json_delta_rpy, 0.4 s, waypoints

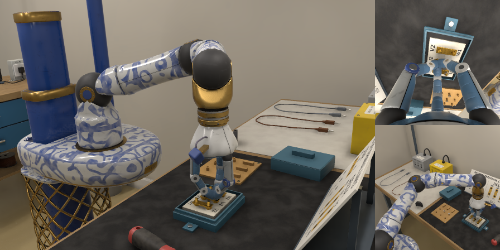R 567 -156 46, 0 -1 -100, -94 34 0, 0, tips 0 -5 144, 6 3 145, -6 3 145. Base. Camera 899 -715 402, -55 78 -31, 83 56 -5

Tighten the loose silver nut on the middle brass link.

{"arm": {"position": {"x": 0.0, "y": 0.1, "z": -2.2}, "rotation": {"roll": 0.0, "pitch": 0.0, "yaw": -0.5}, "thumb": {"thumb_x": 0.0, "thumb_y": 2.0, "thumb_z": -2.0}, "index": {"index_x": -7.0, "index_y": -3.0, "index_z": -5.0}, "middle": {"middle_x": 7.0, "middle_y": -4.0, "middle_z": -5.0}}, "base": {"forward": 0.0, "left": -0.2, "turn_left": 0.0}}
